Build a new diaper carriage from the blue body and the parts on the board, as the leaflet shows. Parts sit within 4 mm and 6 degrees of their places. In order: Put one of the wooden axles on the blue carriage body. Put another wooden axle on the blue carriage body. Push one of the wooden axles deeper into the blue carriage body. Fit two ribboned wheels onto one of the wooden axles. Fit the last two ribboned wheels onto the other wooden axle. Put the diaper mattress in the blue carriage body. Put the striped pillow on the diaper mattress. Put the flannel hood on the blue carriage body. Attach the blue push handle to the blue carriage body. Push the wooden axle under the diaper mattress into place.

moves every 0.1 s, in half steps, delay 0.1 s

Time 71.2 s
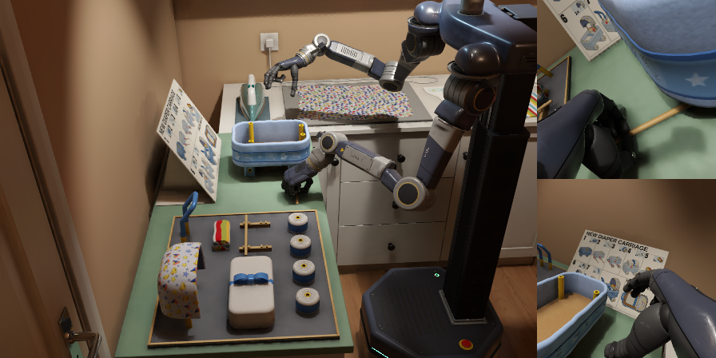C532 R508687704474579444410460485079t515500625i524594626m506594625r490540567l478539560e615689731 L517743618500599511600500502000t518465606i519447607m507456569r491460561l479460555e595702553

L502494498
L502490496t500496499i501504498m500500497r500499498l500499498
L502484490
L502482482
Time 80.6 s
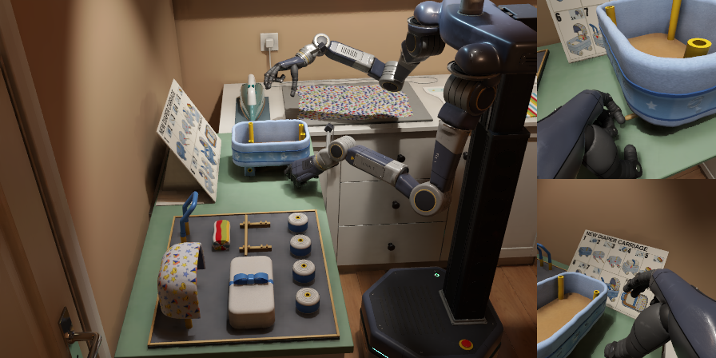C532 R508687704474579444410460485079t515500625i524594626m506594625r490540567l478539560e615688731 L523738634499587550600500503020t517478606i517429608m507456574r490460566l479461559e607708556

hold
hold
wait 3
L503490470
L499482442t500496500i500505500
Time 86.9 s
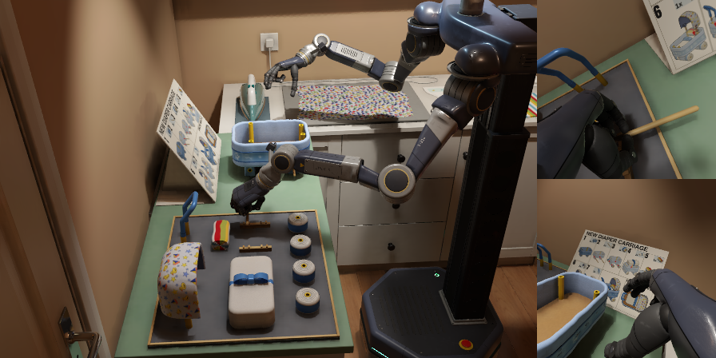C532 R508687704474579444410460485079t515500625i524594626m506594625r490540567l478539560e615689731 L479730577499598518599499511000t518464606i519447607m507456566r490460559l479460553e579685540

L508508592e477498543
L504518578i501504498m500499499r500499499e479498542
L503526562
L503526546
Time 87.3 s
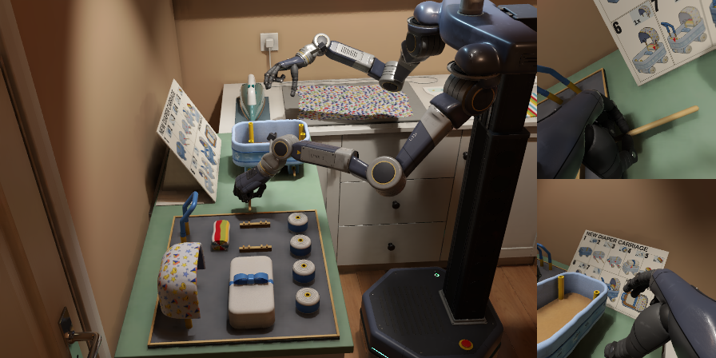C532 R508686704474579444410460485079t515500625i524594626m506594625r490540567l478539560e615689731 L480733597499598517599499512000t518464606i519447607m507456565r490459558l478459553e574685549

L503522534
L504512518
hold
hold
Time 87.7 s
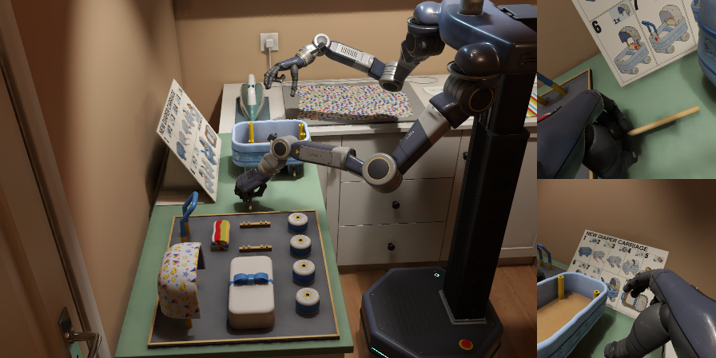C532 R508687704474579444410460485079t515500625i524594626m506594625r490540567l478539560e615689731 L480738605499598517599499512000t518464606i519447608m507455564r490458558l478459553e573686554

hold
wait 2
L500498496
hold
hold
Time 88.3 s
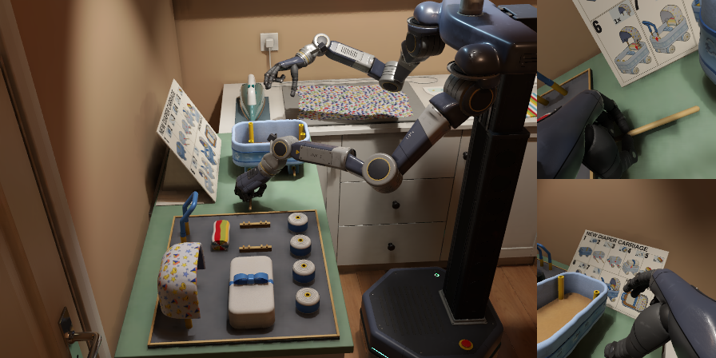C532 R508687704474579444410460485079t515500625i524594626m506594625r490540567l478539560e615689731 L480738605499598517599499512000t518464606i519447608m507455564r490458558l478459553e573686554

hold
L502506500494500500500
L502512500488500500500
L502510500488500500500
L504508498492500500500
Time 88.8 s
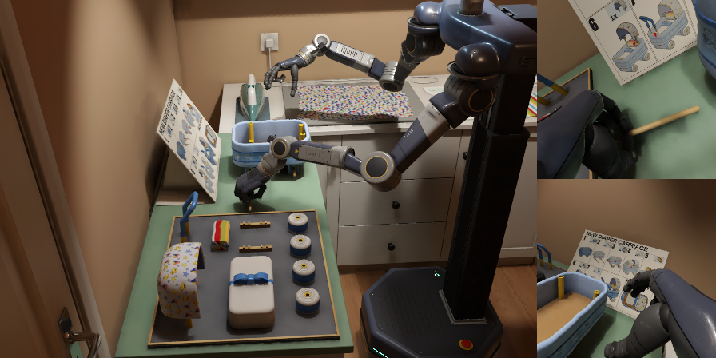C532 R508687704474579444410460485079t515500625i524594626m506594625r490540567l478539560e615689731 L480739605499599512599499512000t518464606i519447608m507455564r490458558l478459553e572685555

hold
L502500498
hold
hold
L502492500506500500500
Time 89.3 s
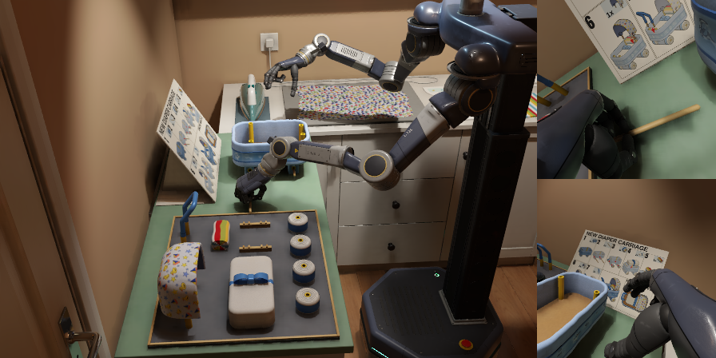C532 R508687704474579444410460485079t515500625i524594626m506594625r490540567l478539560e615689731 L480740605499600509599500512000t518464606i519447608m507455564r490458558l478459553e571685556

L502484498514498500500
L502482496514498500500
L502486498510500500500
L502492500506500500500
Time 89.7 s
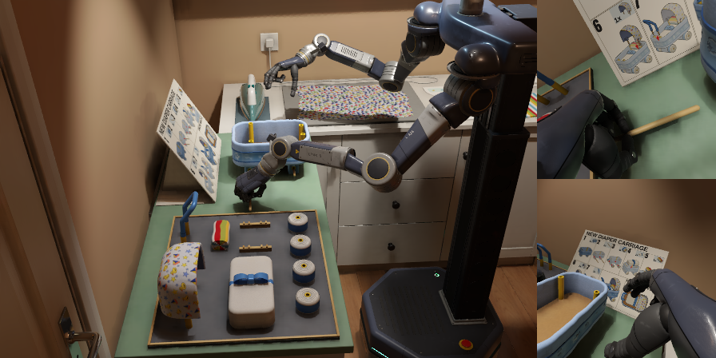C532 R508687704474579444410460485079t515500625i524594626m506594625r490540567l478539560e615689731 L480737605499598517599499512000t518464606i519447608m507455564r490458558l478459553e572686555

hold
L502498498
hold
L502498500
L502500518502500500500
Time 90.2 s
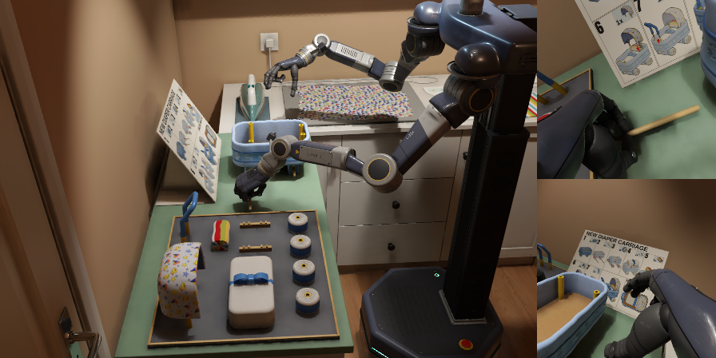C532 R508687704474579444410460485079t515500625i524594626m506594625r490540567l478539560e615689731 L480737605499598519599498513000t518464606i519447608m507455564r490458558l478459553e573686554

L501500538504500500500
L501500548
L501500546502500502500
L501500536e488490520
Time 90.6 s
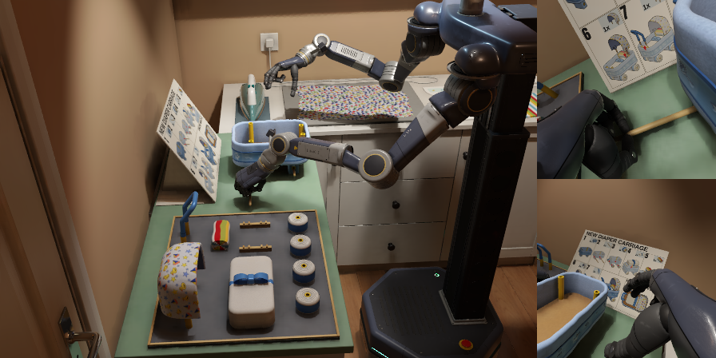C532 R508687704474579444410460485079t515500625i524594626m506594625r490540567l478539560e615689731 L480737614499598521599498513000t518464606i519447608m507455564r490458558l478459553e571685558

L501498524502498500500
L502498516
L502498514
L502498514
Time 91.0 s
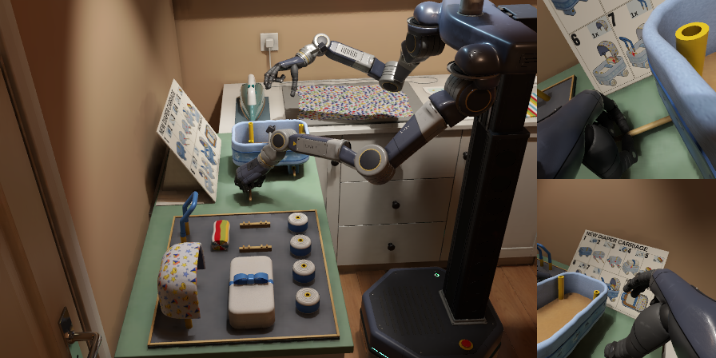C532 R508687704474579444410460485079t515500625i524594626m506594625r490540567l478539560e615689731 L479737619499598522599498513000t518464606i519447608m507455564r490458558l478459553e569684562

L502498512
L502498506
hold
hold
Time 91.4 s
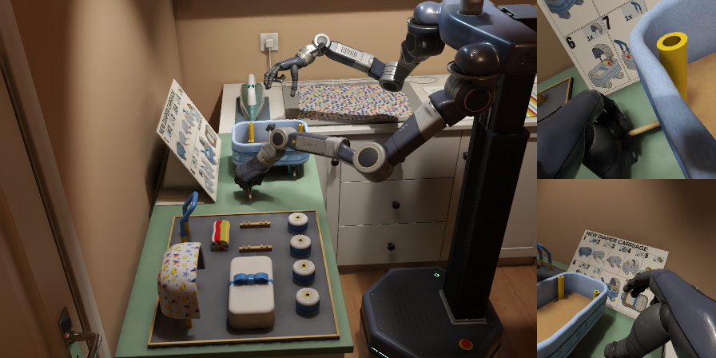C532 R508687704474579444410460485079t515500625i524594626m506594625r490540567l478539560e615689731 L479737622499598522599498513000t518464606i519447608m507455564r490458558l478459553e568683564

hold
L502500514
L501500528
L501500530
L501498524t500497499i500503499
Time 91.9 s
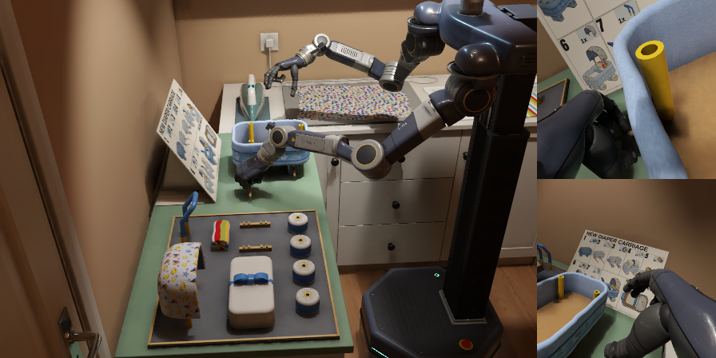C532 R508687704474579444410460485079t515500625i524594626m506594625r490540567l478539560e615689731 L479738626499598522599498513000t518464606i519447608m507455564r490458558l478459553e567682567

L502498512t500499500i500501500
Lt500501500i500499500
Lt500502500i500498500
L504498498t500504501i500497499
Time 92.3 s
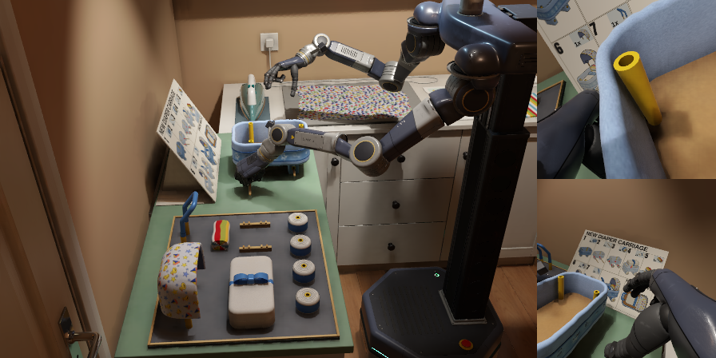C532 R508687704474579444410460485079t515500625i524594626m506594625r490540567l478539560e615689731 L479738629499598522599498513000t518465606i519446608m507455564r490458558l478459553e567682569

Lt501505501i500496499
Lt499511500i498486500m500501504r500500503l500502502
Lt499509499i498485500m500501507r500500504l501502503
Lm500501507r500501503l501502503
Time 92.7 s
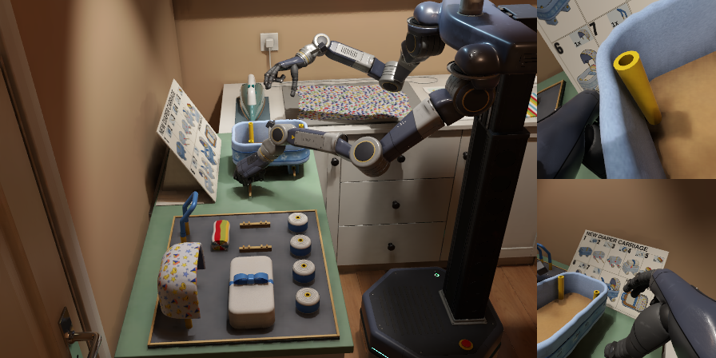C532 R508687704474579444410460485079t515500625i524594626m506594625r490540567l478539560e615689731 L479738629499598522599498513013t518474607i518437608m507456566r490459559l478460554e567682569

Lm499500506r500500502l500500504
L502498494502502500500r500500502
L503496472510504502500r500500502l500500503
L503496446518506502500m500500501r500500502
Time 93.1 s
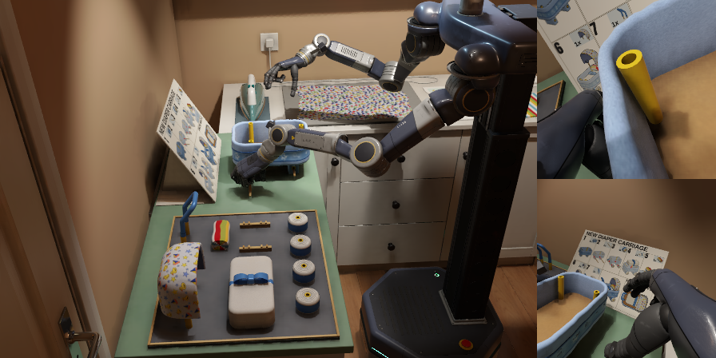C532 R508687704474579444410460485079t515500625i524594626m506594625r490540567l478539560e615689731 L479737628499597523599498512020t517477606i517429607m506456573r490459562l478461558e567682569

L506494424526508503500r500500502e536528429
L508494412530508505500r500500502e544528427
L514498412530508505500
L522502422526508503500r500501501
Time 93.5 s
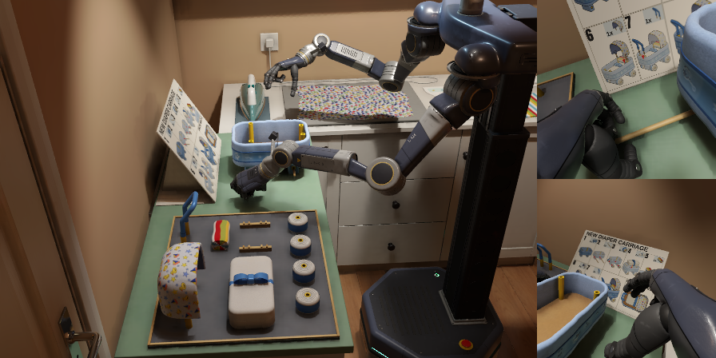C532 R508686704474579444410460485079t515500625i524594626m506594625r490540567l478539560e615689731 L480737612498591542600499507020t517477606i517429607m506456574r490459565l478461559e575688554

L529508451514506502500r500501501
L533510479
L522508493
hold
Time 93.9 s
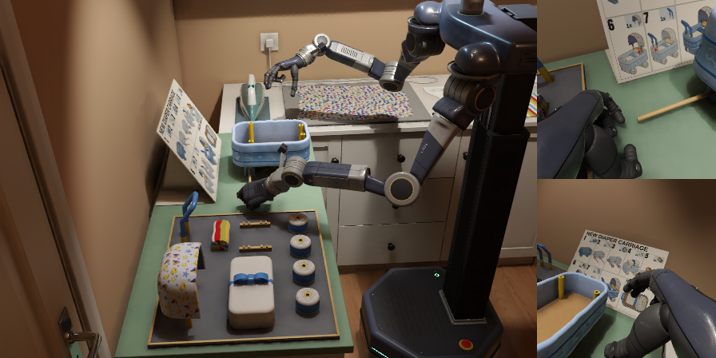C532 R508687704474579444410460485079t515500625i524594626m506594625r490540567l478539560e615689731 L486738603498587550600500503020t517477606i517429607m506456574r490460566l478461559e585694547

hold
L502498500
L504498504
L503502522
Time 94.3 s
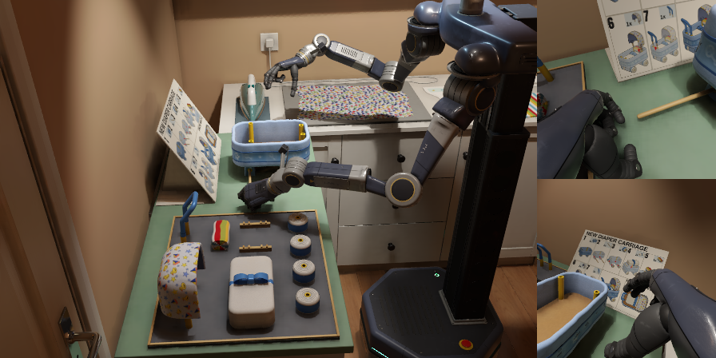C532 R508687704474579444410460485079t515500625i524594626m506594625r490540567l478539560e615689731 L486738603498587550600500503020t517477606i517429607m506456574r490460566l478461559e586695547

L505504542
L503500550500498498500
L501496554
L501494560
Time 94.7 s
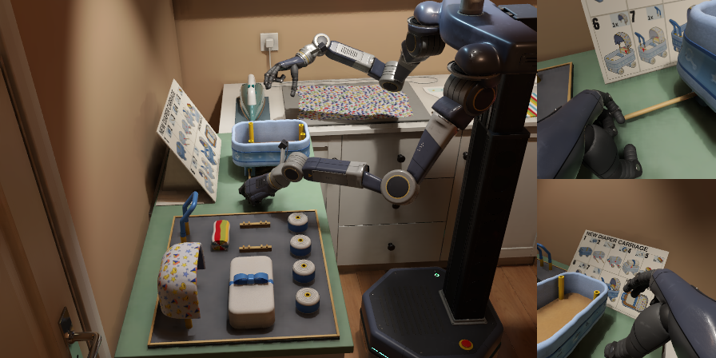C532 R508687704474579444410460485079t515500625i524594626m506594625r490540567l478539560e615688731 L487739611499587550600500504020t517477606i517429607m506456574r490460566l478461559e584695550

L500494566e473488527
L500496568e473486529
L500498564
L501496550
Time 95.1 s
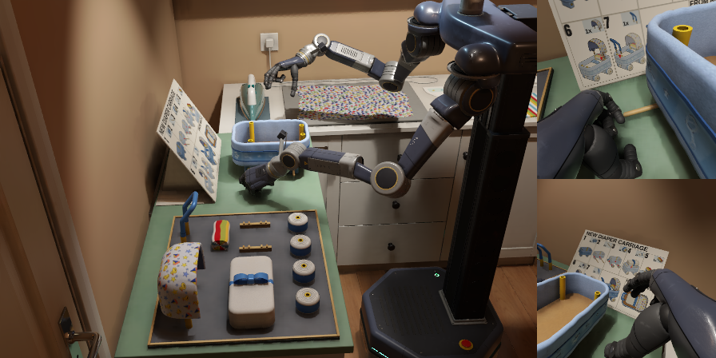C532 R508687704474579444410460485079t515500625i524594626m506594625r490540567l478539560e615689731 L486738627499587550600499504020t517477606i517429607m506456574r490460566l478461559e579693556

L501496532
L502498512
L502498502
hold
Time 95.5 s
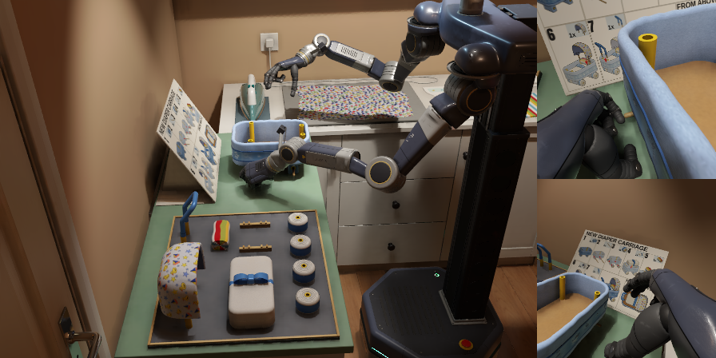C532 R508687704474579444410460485079t515500625i524594626m506594625r490540567l478539560e615689731 L486738633499587550600499504020t517477606i517429607m506456574r490460566l479461559e576691561

L502498498
L502498494
L503490474
L505482450500500502500t499504500i499496500
L510470432494500506500t498512507i498487509
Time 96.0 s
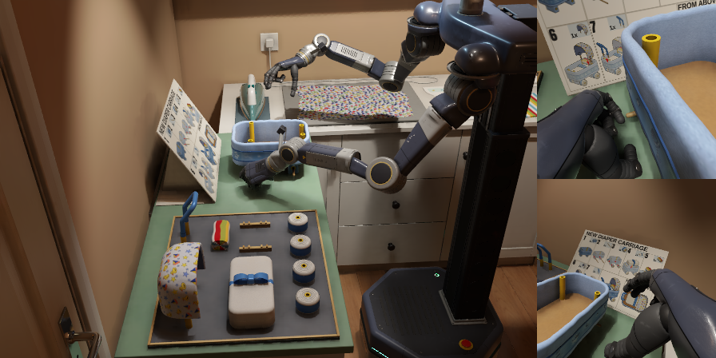C532 R508687704474579444410460485079t515500625i524594626m506594625r490540567l478539560e615689731 L486737631499587550600499504020t517477606i517429607m506456574r490460566l479461559e577692560

L514458424488500508500t498512508i498489508e523506455
L518450424482500512500i499492507e523504455
L522448428478498513500t499503503e525504461
L522446434478498513500t499502502i500499501
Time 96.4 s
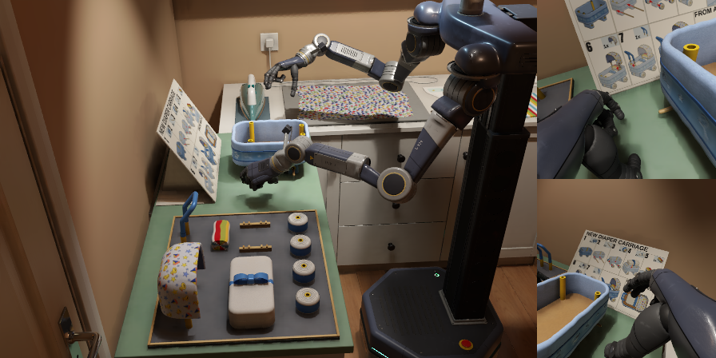C532 R508687704474579444410460485079t515500625i524594626m506594625r490540567l478539560e615689731 L488729615493590542600506504038t515489614i515417616m506456574r490460566l479461559e583694550

L519448438480500512500t500501501
L515462450484500510500
L509476466488500506500t501500500
L506488484494500502500
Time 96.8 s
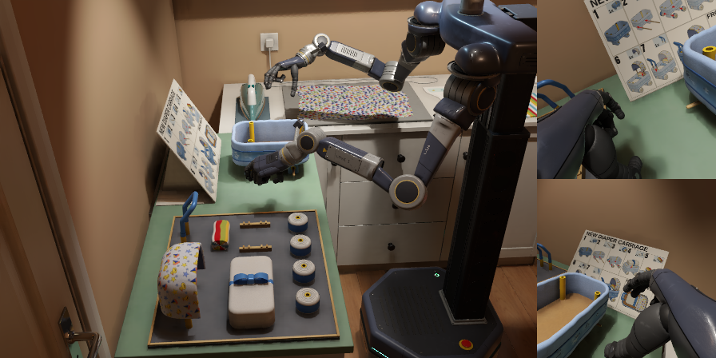C532 R508686704474579444410460485079t515500625i524594626m506594625r490540567l478539560e615688731 L491719602483594528599516504040t515491615i515416617m506456574r490460566l479461559e589695544

hold
hold
hold
hold
L502498498
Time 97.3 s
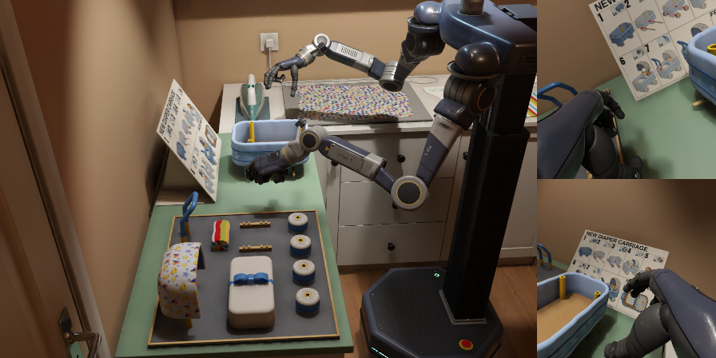C532 R508687704474579444410460485079t515500625i524594626m506594625r490540567l478539560e615688731 L492717600483595526598517503040t515490615i515416617m506456574r490460566l479461559e589695543

Lt500502502i501497503m500500504
Lt501508506i503490507m499495522
Lt501515508i504483508m499472544
Lt495517505i507484504m500449544
Lt500512502i506493501m501448527
Lt501507500i504496499m501463508
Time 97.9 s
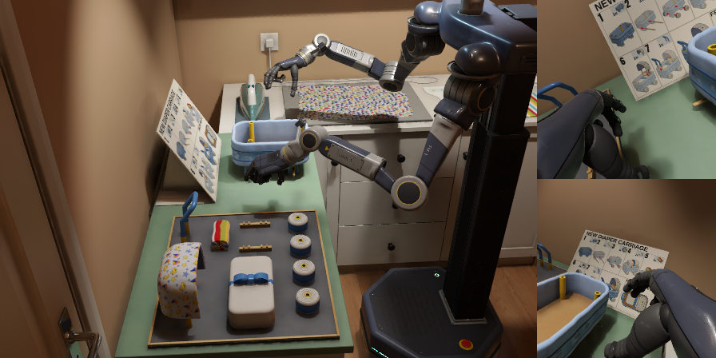C532 R508687704474579444410460485079t515500625i524594626m506594625r490540567l478539560e615688731 L492717600483595526598517503075t515505623i519398625m505432617r490460566l479461559e589695543

Lt502503500m501482501
Lt500502500
hold
R504498494 L504498494498500500500t500497501i501508501m500504499
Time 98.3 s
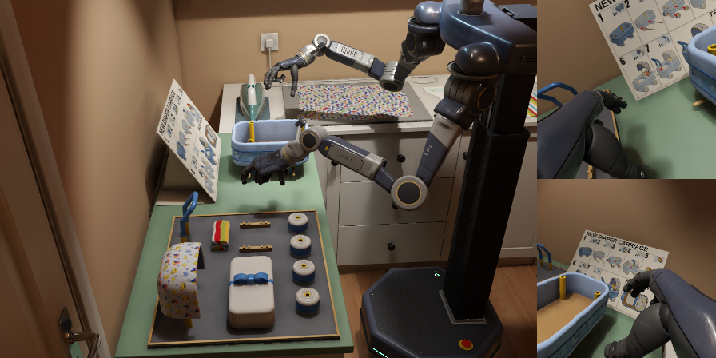C532 R508687704474579444410460485079t515500625i524594626m506594625r490540567l478539560e615688731 L492717600483595526598517503096t515512623i523394624m506395626r490460566l479461559e589695543

R509496472508494506500 L511494472492504502500t500491501i500510501m500512499
R513494446516490512500 L517488446486508504500
R520492424522486517500 L526484425482510504500i500504500m500506500e527496461
R524492415524484521500 L530482411478514503500t500499500
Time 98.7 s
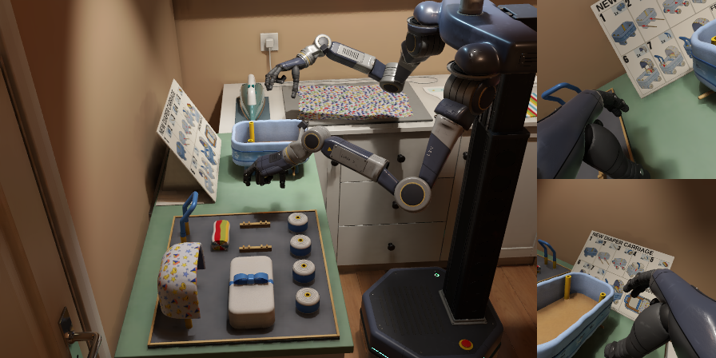C532 R509686700473580447411458481079t515500625i524594626m506594625r490540567l478539560e615690729 L493717596482596522598518500089t515506624i524403625m506402625r490460566l479461559e592695540

R524492409526484521500e502512488 L532482405476514503500t500494501i500504501m500503501r500500499
R522492410526484521500e498506492 L532482407476514503500t500498500i500501500m500501500r500499500
R524494413526482521500e492506492 L530484407476514503500t500498500
R524494413524482521500e486506492 L530486407476514503500m500499500r500500501
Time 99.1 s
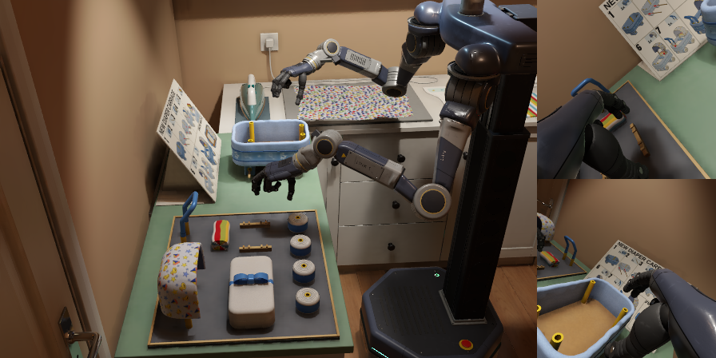C532 R513685680465585460423450460079t515500625i524594626m506594625r490540567l478539560e616693727 L500712573480598505597520486078t515500625i523407626m506407625r490460566l479461559e601694531

R524492411524482521500e480504492 L530488407474514501500i500499500m500499500
R524494411526482521500e474500491 L530490407474514501500
R522496412526484521500e468498491 L528496407476516503500
R524496411526484519500 L526500407476516503500
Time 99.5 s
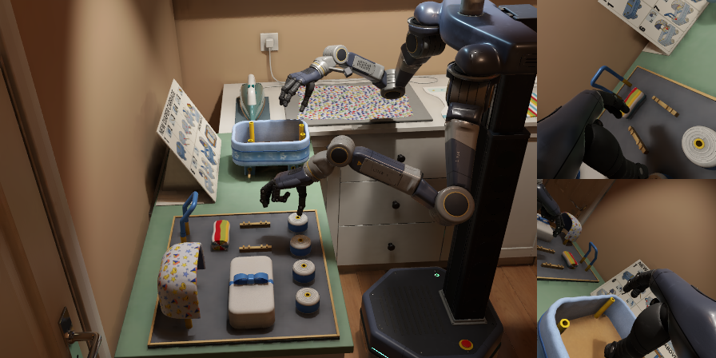C532 R517684663458586470436448443079t515500625i524594626m506594625r490540567l478539560e612694725 L506710554478597490595518473080t515500624i524406625m506406625r490460566l479461559e610691522

R522500402526482519500 L526504405474514503500
R518504398526482519500 L526506405474514503500e547482475
R514510394524484517500 L524510405474514503500e545480477
R513516392522486515500 L522514404474514505500e542482483
